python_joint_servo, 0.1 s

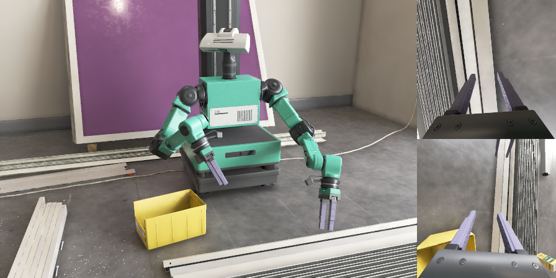R joints 17 34 -11 125 55 -93 123, 487 -163 209, 37 42 -83, 91 -1 41, 50. L joints 43 22 -40 62 47 -62 105, 632 186 49, 39 -26 -88, -91 1 -41, 51. Torso joints 19. Camera 1699 -517 791, -92 23 -31, 25 97 -2
right.servo_j([0.296, 0.600, -0.200, 2.184, 0.955, -1.630, 2.142])
right.gripper.move(0.050)
left.servo_j([0.757, 0.380, -0.700, 1.079, 0.823, -1.085, 1.835])
left.gripper.move(0.051)
torso.move(0.019)

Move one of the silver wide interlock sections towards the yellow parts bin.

left.servo_j([0.767, 0.363, -0.706, 1.037, 0.825, -1.064, 1.820])
